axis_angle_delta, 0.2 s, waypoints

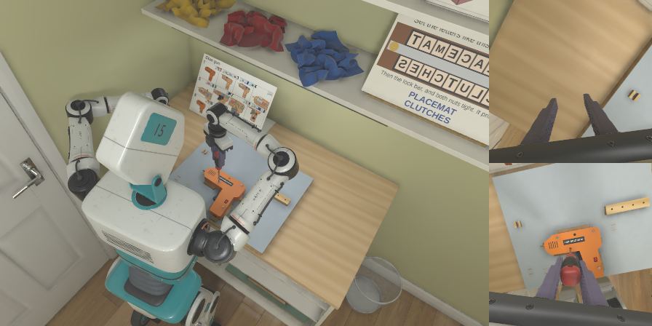R 430 -36 216, 0 0 -100, -49 -87 0, 32. L 515 270 92, 0 0 -100, 53 -85 0, 55. Base. Camera -336 -453 1342, 56 22 -79, 42 -91 4

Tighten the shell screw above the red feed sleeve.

right position: 0.0 0.0 -0.1; rotation: 0.00 0.00 -1.00 27.5; gripper: 2.2
left position: 0.0 0.0 0.0
base: 0.0 0.0 0.0
